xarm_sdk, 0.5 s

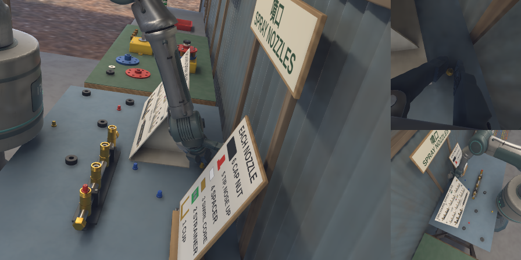R 675 -171 843, 48 44 -76, 73 -68 7, 17. Base. Camera 317 -1025 1460, 29 83 -48, 96 -24 16
arm.set_servo_cartesian([674.7, -170.6, 843.2, 174.4, -40.1, 50.7])
arm.set_gripper_position(156)
base.move(0.0, 0.0, 0.0)

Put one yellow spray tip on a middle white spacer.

arm.set_servo_cartesian([674.6, -170.5, 843.9, 174.0, -40.2, 51.0])
arm.set_gripper_position(68)
